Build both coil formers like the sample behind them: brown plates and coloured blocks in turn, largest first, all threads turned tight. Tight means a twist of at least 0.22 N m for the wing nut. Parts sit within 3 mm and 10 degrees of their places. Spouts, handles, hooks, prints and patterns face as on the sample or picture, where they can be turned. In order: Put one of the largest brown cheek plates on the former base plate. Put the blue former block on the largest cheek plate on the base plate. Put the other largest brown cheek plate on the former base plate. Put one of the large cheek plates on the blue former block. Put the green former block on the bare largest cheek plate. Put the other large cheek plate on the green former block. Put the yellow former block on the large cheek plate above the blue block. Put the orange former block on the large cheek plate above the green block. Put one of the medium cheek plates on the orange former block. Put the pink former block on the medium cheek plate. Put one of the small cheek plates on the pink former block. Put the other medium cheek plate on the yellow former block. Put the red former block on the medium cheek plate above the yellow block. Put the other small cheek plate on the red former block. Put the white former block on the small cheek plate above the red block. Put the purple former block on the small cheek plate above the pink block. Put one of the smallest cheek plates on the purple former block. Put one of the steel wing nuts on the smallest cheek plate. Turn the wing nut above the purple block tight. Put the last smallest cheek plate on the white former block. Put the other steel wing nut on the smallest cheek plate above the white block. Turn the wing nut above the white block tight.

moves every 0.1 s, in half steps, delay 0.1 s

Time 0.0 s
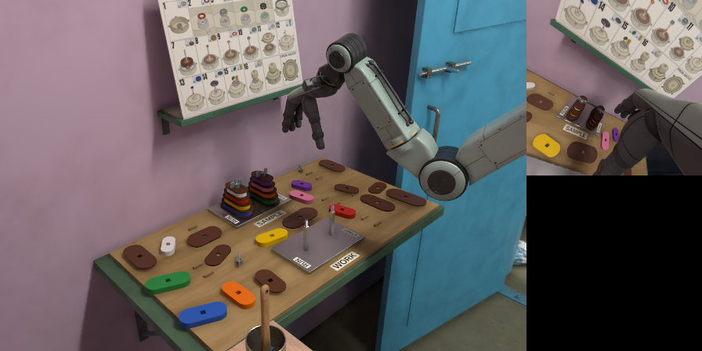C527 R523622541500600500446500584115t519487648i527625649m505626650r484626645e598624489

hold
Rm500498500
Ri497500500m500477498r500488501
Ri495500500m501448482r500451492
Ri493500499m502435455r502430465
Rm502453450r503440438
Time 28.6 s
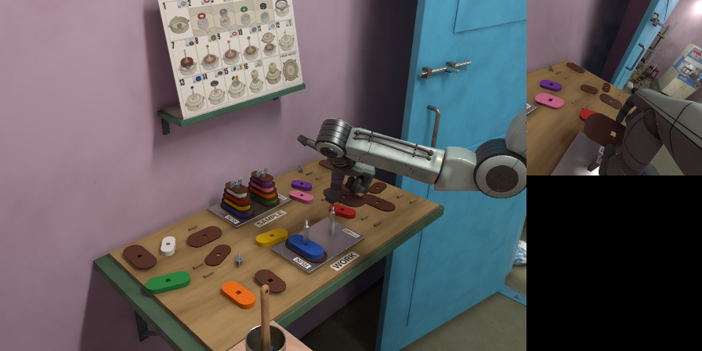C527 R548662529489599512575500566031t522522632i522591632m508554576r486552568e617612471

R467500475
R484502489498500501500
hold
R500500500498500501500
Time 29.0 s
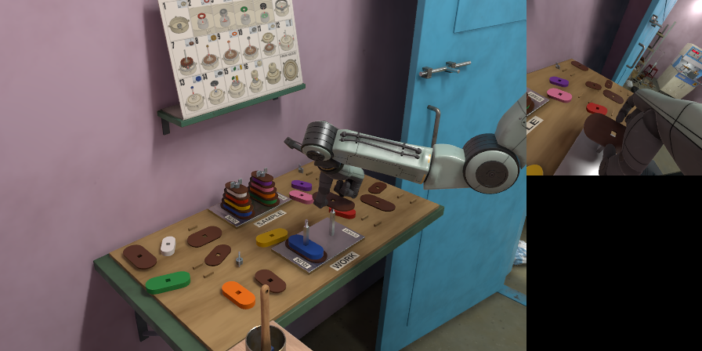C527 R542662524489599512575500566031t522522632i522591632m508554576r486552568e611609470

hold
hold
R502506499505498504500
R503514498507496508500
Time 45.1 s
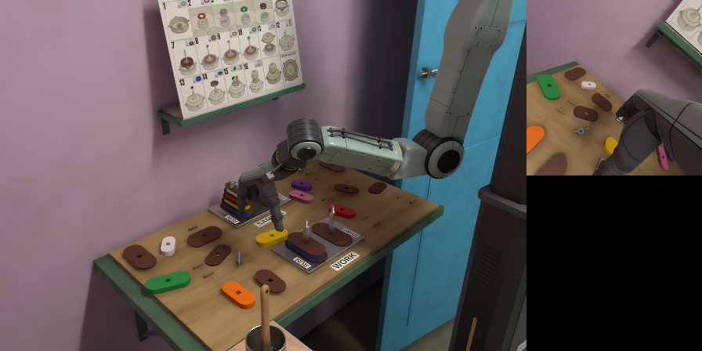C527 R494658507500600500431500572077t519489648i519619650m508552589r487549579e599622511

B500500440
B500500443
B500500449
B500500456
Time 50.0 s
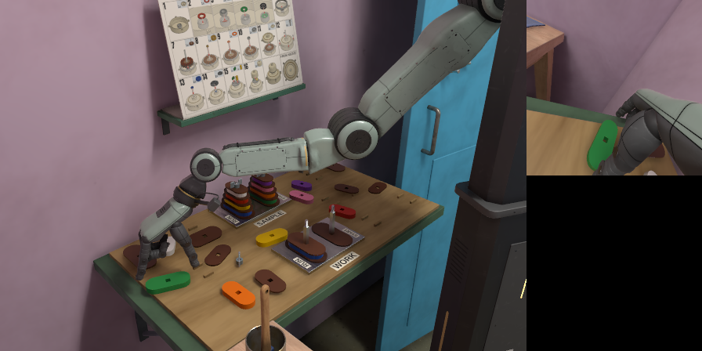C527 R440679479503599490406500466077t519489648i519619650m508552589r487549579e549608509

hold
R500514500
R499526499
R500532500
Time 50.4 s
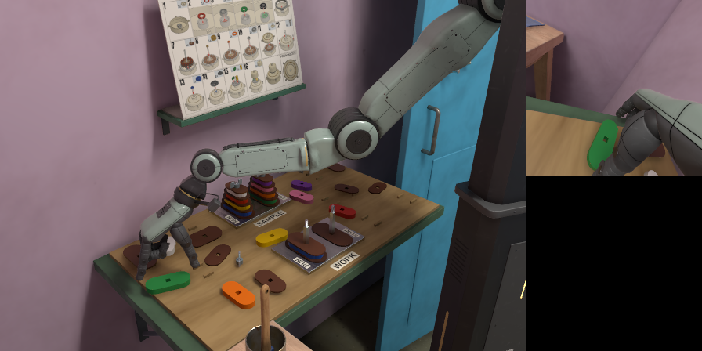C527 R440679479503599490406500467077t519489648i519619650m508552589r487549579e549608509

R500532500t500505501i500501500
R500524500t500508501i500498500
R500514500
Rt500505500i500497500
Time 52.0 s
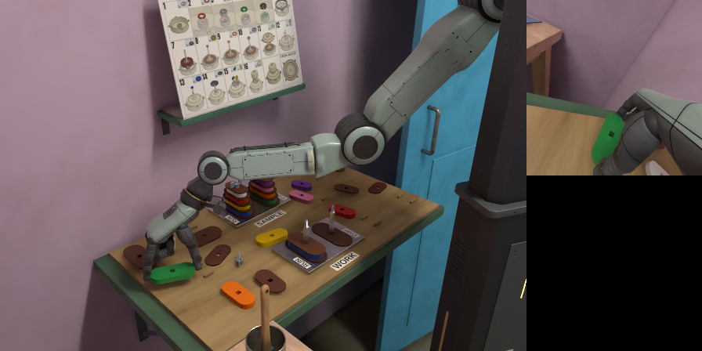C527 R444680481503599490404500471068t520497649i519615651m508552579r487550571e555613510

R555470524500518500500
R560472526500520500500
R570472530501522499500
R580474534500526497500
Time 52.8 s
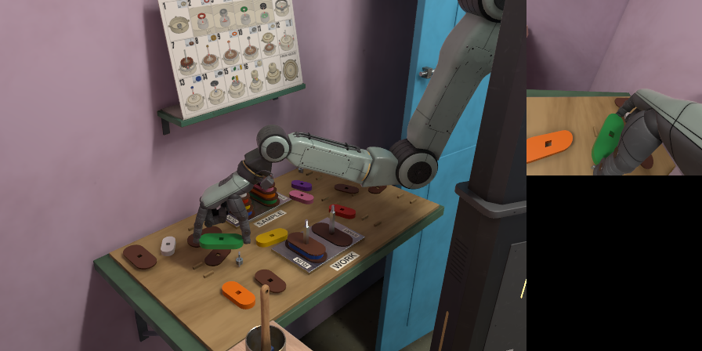C527 R474667494498599489400499505068t520497649i519615651m508553577r487551568e589631514

R598480542500532497500
R596482541501530499500
R596482541501532499500
R598484542500532497500
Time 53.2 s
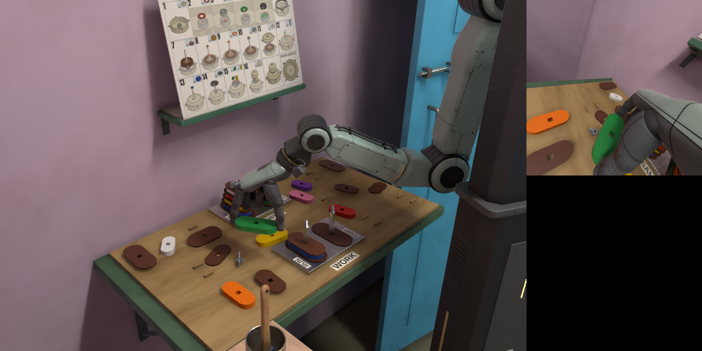C527 R495662504495599490404498529068t520497649i519615651m508553577r487551568e608635516

R596484543500532497500
R596484543500532497500
R596486541500532497500
R596490541503532497500
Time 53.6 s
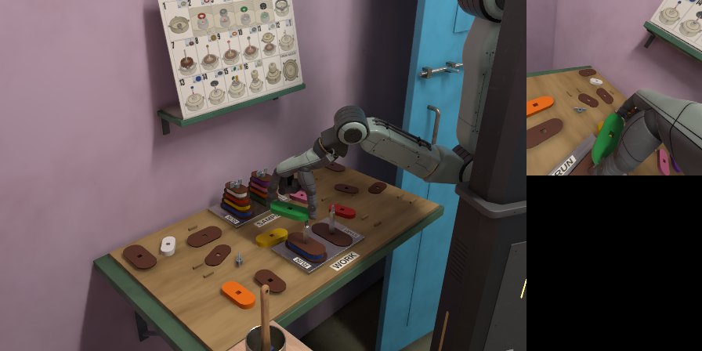C527 R517658513493599491415499552068t520497649i519615651m508553577r487551568e627635518

R592494539503530497500
R583498537501528499500
R566504529500522497500
R543512518500514497500
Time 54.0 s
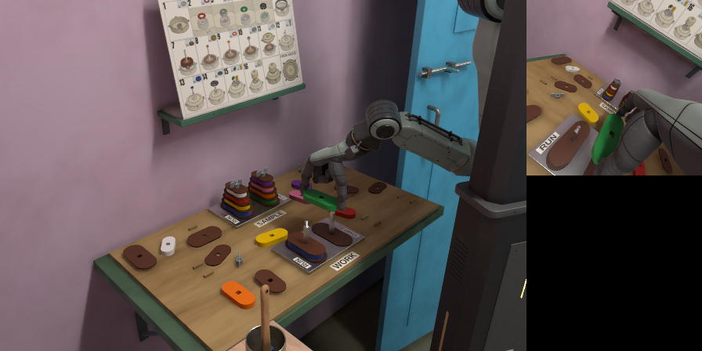C527 R537656522491599493429499570068t520497649i519615651m508553577r487551568e645631522

R522514509501508499500
R507508504
Rt499524501m500501499r500501499
hold
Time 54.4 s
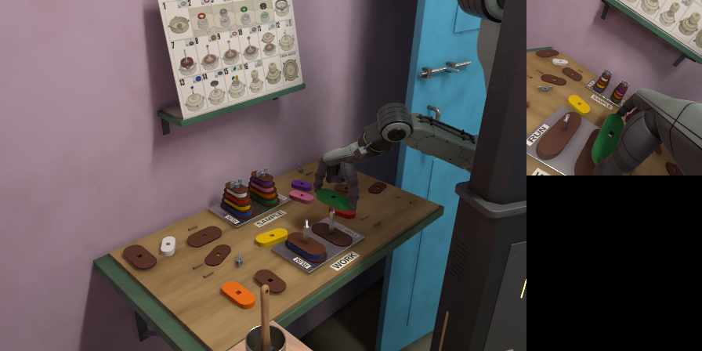C527 R543658525491599494434499575068t520497649i519615651m508553577r487551568e651629523

hold
R500508500
R499514499t501524502
R500518500
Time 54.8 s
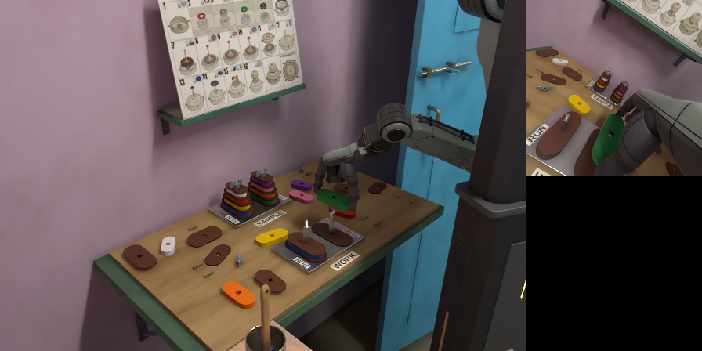C527 R543658525492599494434499575069t518497649i519615651m508554576r487552567e651629523

R500518500
R500524500
R500534500
R500548500
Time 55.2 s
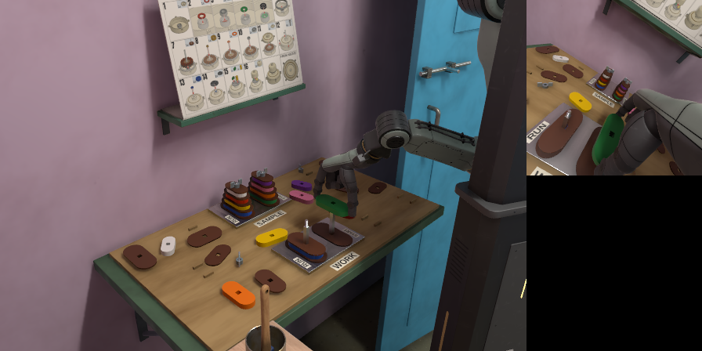C527 R543663525492599494434499575069t518497649i519615651m508554576r487552567e652629524

R500562500t502525502
R500566500
R500560500
R500542500500500500500
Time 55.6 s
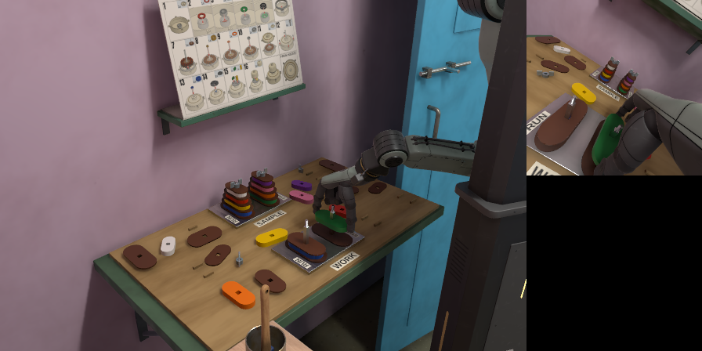C527 R543674525492599494434500575069t518497649i519615651m508554576r487552567e655628524

R500524500
R500510500
R500506500t501518502i501483502
R500502500t500506501i500494501
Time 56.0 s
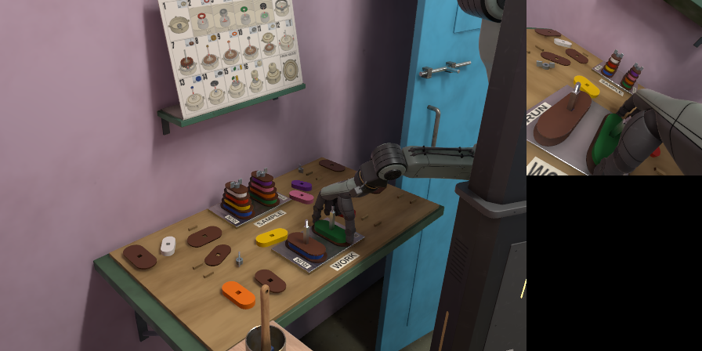C527 R543683525492600494434500575069t519497649i519615651m508554576r487552567e655628524

R500500500t500499500i500501500
R500498500
hold
R500498500t500500501i500500501
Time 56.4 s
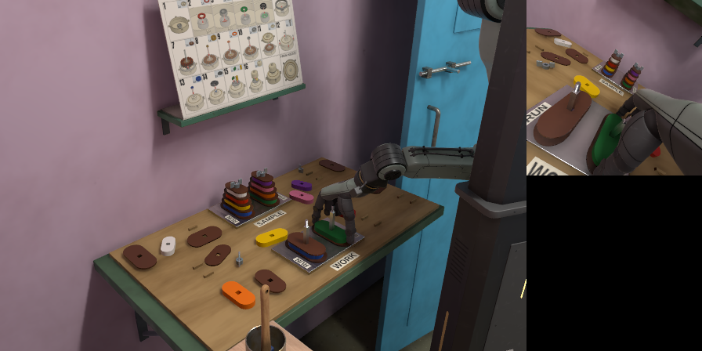C527 R543683525492599494434500575073t519494649i519618650m508554576r487552567e655628524

Rt500498500i500502500
Rt500497499i500503499
hold
R500496500t501500500i501500500m500498514r500497513
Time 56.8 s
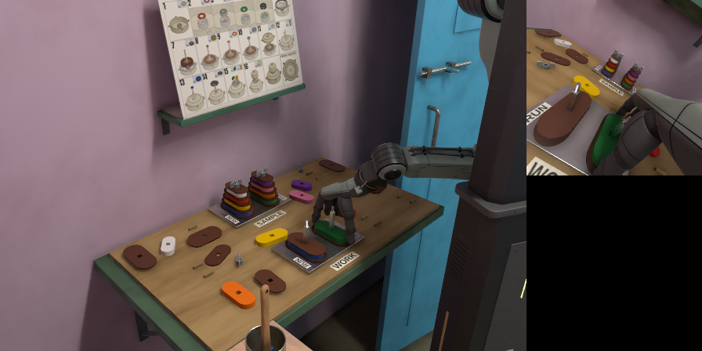C527 R543682525492599494434500575076t519492649i519620650m508554576r487552567e655628524

R500480500t501505500i501495500
R500462500t501509500i500492500
R494438497500498500500t500511500i500490500r500500503
R484422493500496500500t500510500i500490500
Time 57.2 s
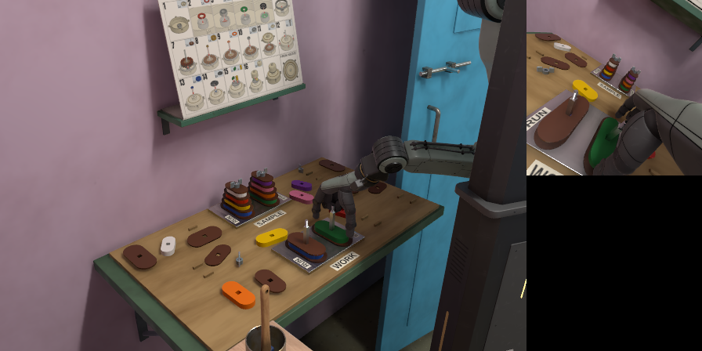C527 R543676524492599494434499575065t520498649i520613650m508552589r487549580e655628524

R460422482500488497500t500510500i500490500
R432432470501478496500t500510497i500489494
R414446463503474497500t500511490i500489489
R405458458503470497500i500495493
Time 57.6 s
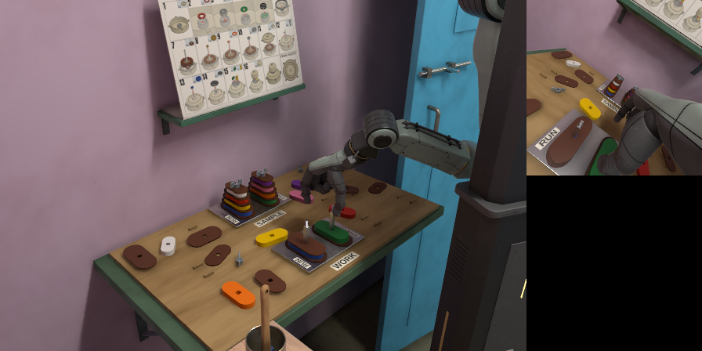C527 R532660520494600494425500567045t520512647i520599647m508552590r487549580e643632522

R402466455503468497500t500502495i500498493
R402468455503470497500t500501496
R404468457503470500500t500503498i500497499m500500499r500500499
R404468457503470500500t498502497i500500499m499500500r500499500
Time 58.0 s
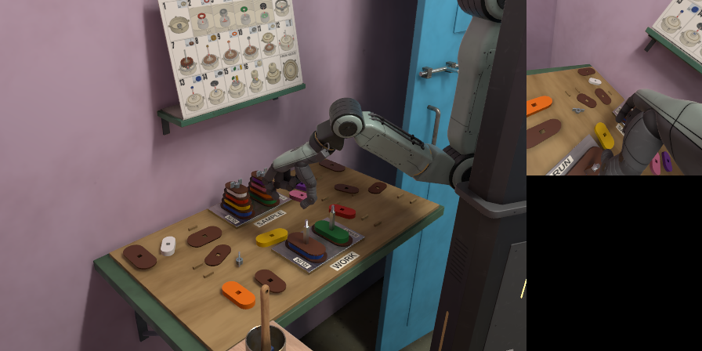C527 R510652510498600496412501547037t520517639i520594638m508552590r487549580e618635517

R402468455503470500500t500500498r500499500
R402468455503470500500i500501499r500500501
R404470457503470500500
R404470457503468500500
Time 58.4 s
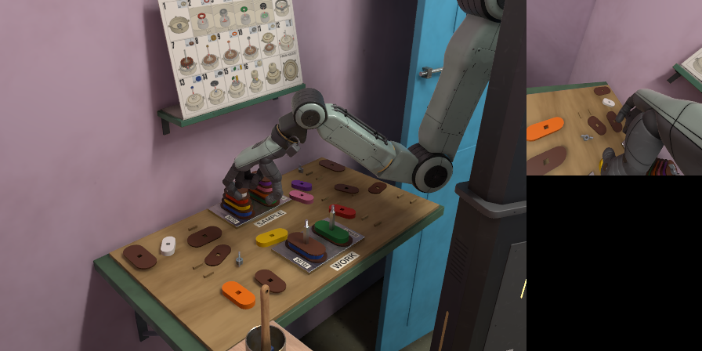C527 R489646500500600498403501525036t520518636i520594637m507552589r487548580e595632513

R404468457501468501500
R404468457501470501500r500500499
R404470457503470503500
R404470454503470503500
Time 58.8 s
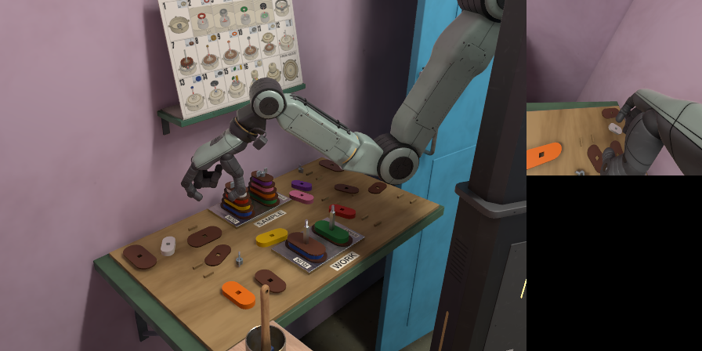C527 R467639490501600501400501501036t520518636i520594638m507552589r487548580e573624509

R404470454503470503500
R407470457503470503500
R414472461501472501500
R424476464501476501500
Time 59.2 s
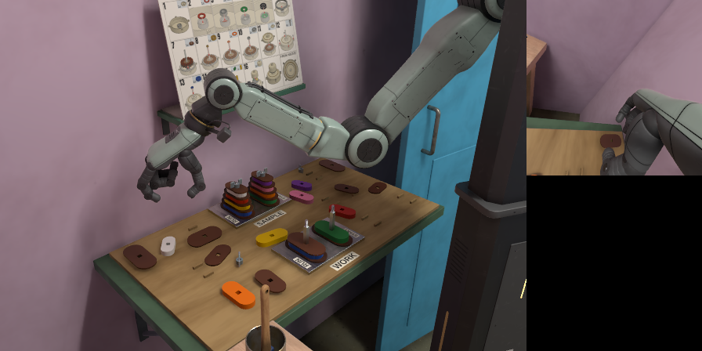C527 R446632481501600505402502478036t520518636i520594638m507552589r487548579e553611505

R442484474500482503500
R461490483499490504500
R483496492499496504500
hold
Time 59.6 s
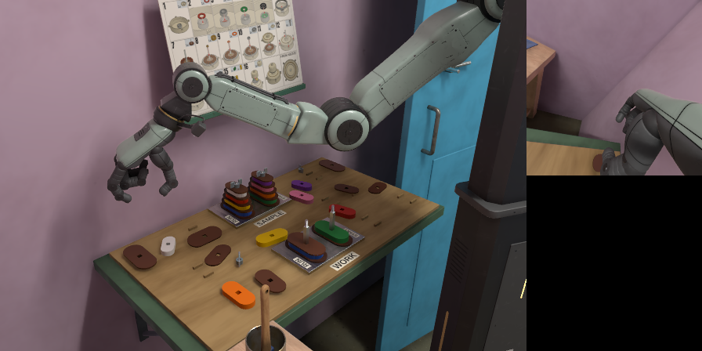C527 R435628476500600505406502467036t520518636i520594638m507552589r487548579e541599502

R501500501
R501500501500500500500
hold
hold
R500506500e500506500
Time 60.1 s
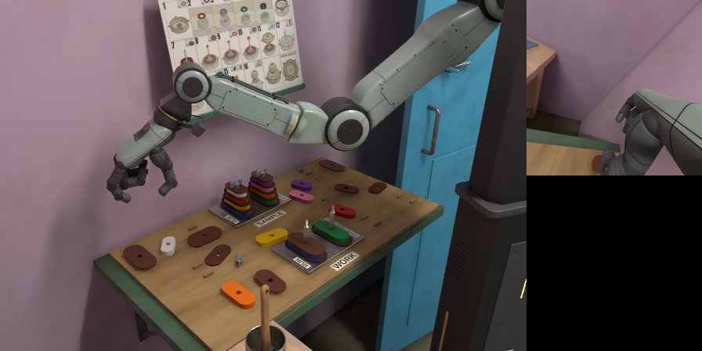C527 R435628475499600505406501466036t520518636i520594638m507552589r487548579e541599502

R500514500e500516500
R500526500e500528500
R500536500e500538500
R500544500e501544501
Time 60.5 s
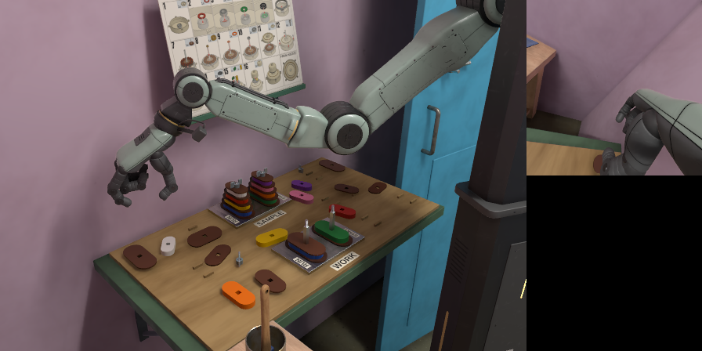C527 R435631475499600505406501466036t520518636i520594638m507552589r487548579e541603502

R500552500e503546500
R500552500e503546500
R501546501e501544501
R501540501e501542501
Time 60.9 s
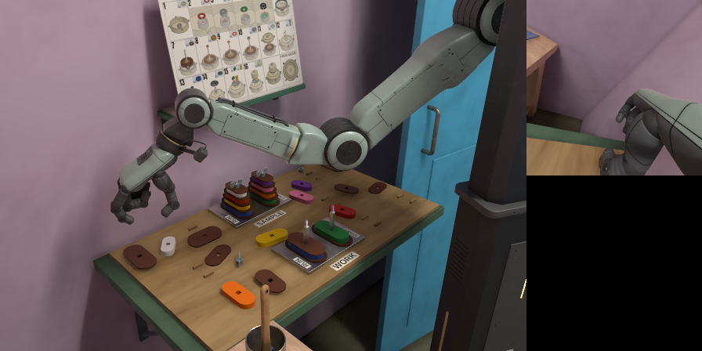C527 R434643475499600505406501466036t520518636i520594638m507552589r487548579e542613502

R500540500e500540500
R500542500e500542500
R500542500e500542500
R500538500e500542500
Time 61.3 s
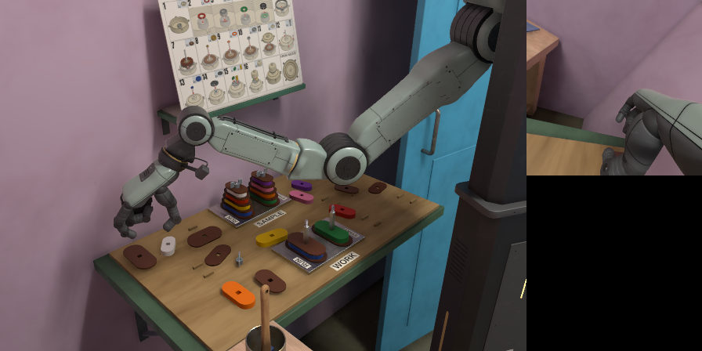C527 R434652475499600505406501466036t520518636i520594638m507552589r487548579e542622502

R500540500e500542500
R500542500e500544500
R501544501e503544500
R500540500e501542501
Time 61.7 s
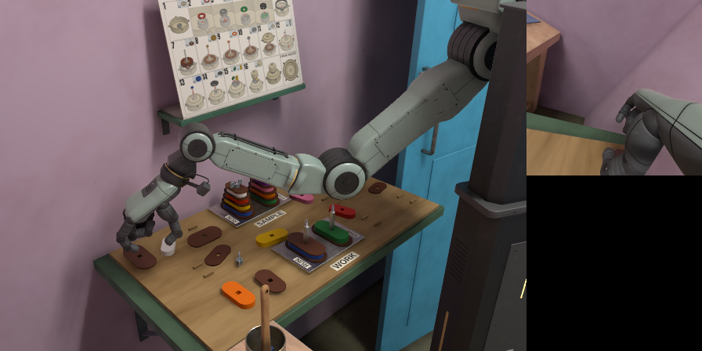C527 R434662475499600505406501466036t520518636i520594638m507552589r487548579e542631502

R500538500e500542500
R501542499e500544500
R501542499e501544499
R500538500e500542500
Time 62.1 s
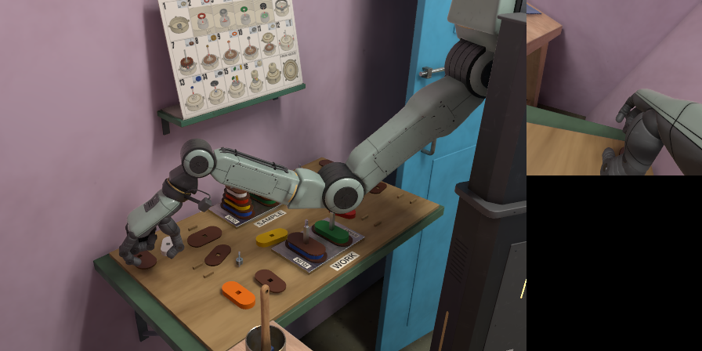C527 R434671475499600505406501466036t520518636i520594638m507552589r487548579e542641502

R500530500e497540500
R501520501e497528500
R500510500e500512500
R500502500
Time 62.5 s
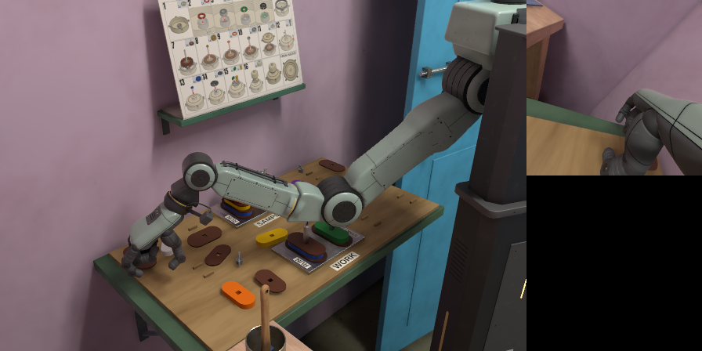C527 R435678475499600505406501466036t520518636i520594638m507552589r487548579e541649502

hold
hold
R500484500
R497462500
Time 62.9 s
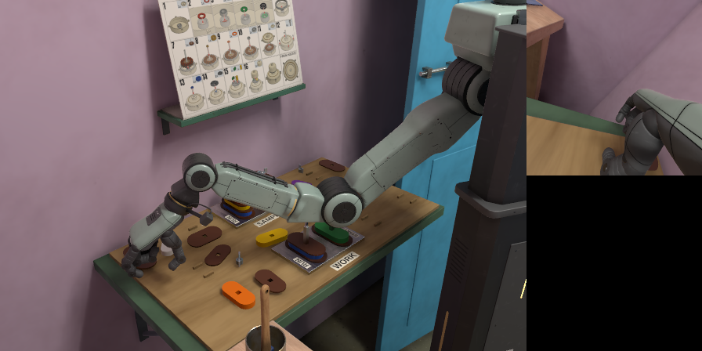C527 R435678475499600505406501466036t520518636i520594638m507552589r487548579e541649502

R492438500
R485426502
R469432504500498500500
R458452507500496500500
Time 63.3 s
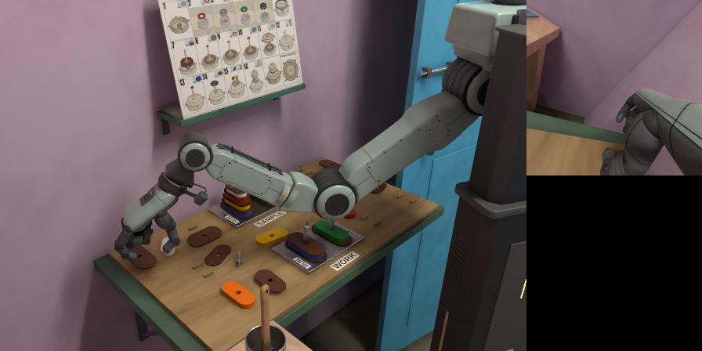C527 R432666475499600505406501466036t520518636i520594638m507552589r487548579e537644502

R445486515501494501500
R438518522501490501500
R443542535501486501500
R453552544501482501500
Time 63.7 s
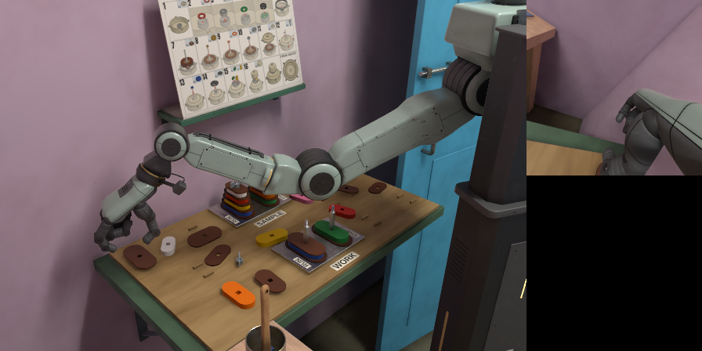C527 R419663479499600506408502460036t520518636i520594638m507552589r487548579e528631503

R470558559502478504500
R484562573503472506500
R500562576502470504500
R512552572502474504500
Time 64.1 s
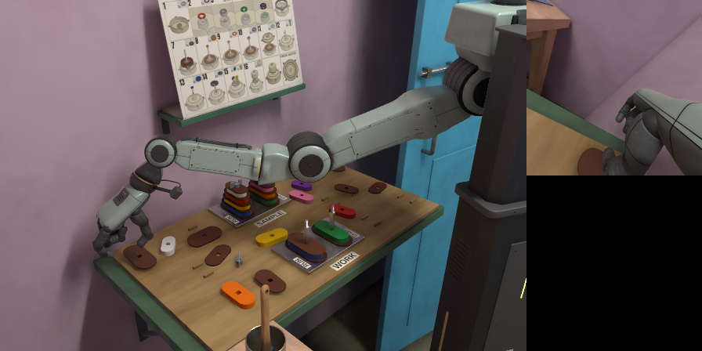C527 R414676493496600508418502443036t520518636i520594638m507552589r487548579e524623512

R516542556503480503500
R514530538501486501500
R509516519
R504508507500498500500
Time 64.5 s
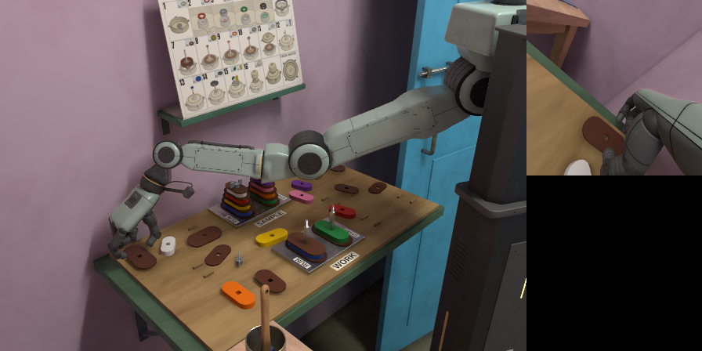C527 R416684504493599508426501433036t520518636i520594638m507552589r487548579e525626520

hold
hold
R500502500
R499506501
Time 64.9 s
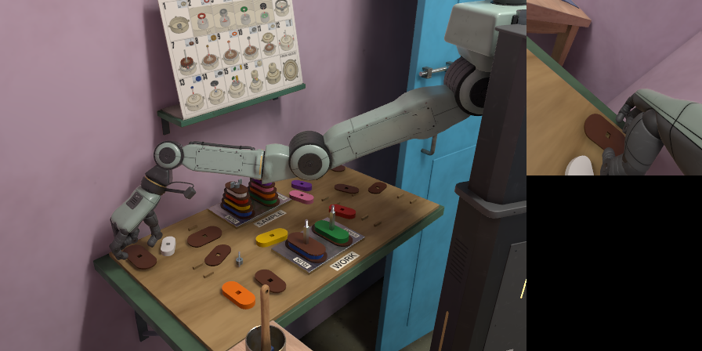C527 R417684504493599508426501432036t520518636i520594638m507552589r487548579e525627520

R497512503500502500500
R496516504
R497516503
R499510501
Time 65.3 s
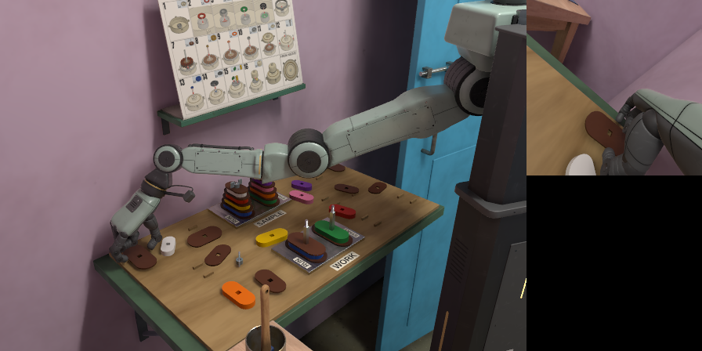C527 R416687505493599509426501433036t520518636i520594638m507552589r487548579e525625521

R500508500t501502497i501498497
R500508500t502505493i502495493
R500510500
R499508501t501504496i501496496
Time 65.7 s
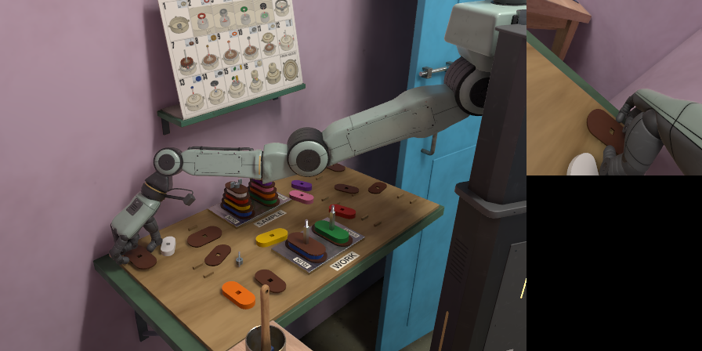C527 R416690505493599509426501433031t521521631i522591633m507552589r487548579e524625521

R499504501t500501502i500498501
R501500501t499506502i500492500m501500497r500500497
R501496501t500512500i502487498m501500496r500500496
Rt501514499i502486497
